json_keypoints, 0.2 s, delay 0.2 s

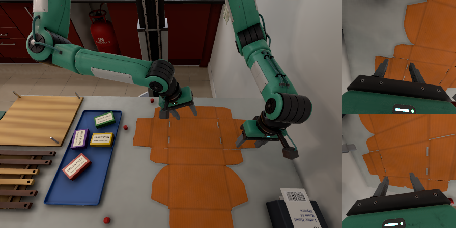R 522 128 130, 3 42 -91, -8 -90 -42, 60. L 648 335 108, -1 -5 -100, -8 -100 5, 60. Base. Camera 868 48 619, -58 4 -81, 6 100 0
{"right": {"points": [518.0, 76.9, 238.6, 525.0, 163.7, 146.9, 518.8, 91.6, 113.0]}, "left": {"points": [649.6, 341.2, 228.2, 645.0, 295.1, 110.6, 651.3, 374.5, 106.3]}, "base": [0.0, 0.0, 0.000]}

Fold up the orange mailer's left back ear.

{"right": {"points": [517.2, 77.3, 203.9, 524.3, 164.1, 112.2, 518.1, 92.0, 78.3]}, "left": {"points": [649.9, 341.3, 193.8, 645.1, 295.2, 76.2, 651.4, 374.6, 71.8]}, "base": [0.1, 0.0, 0.000]}
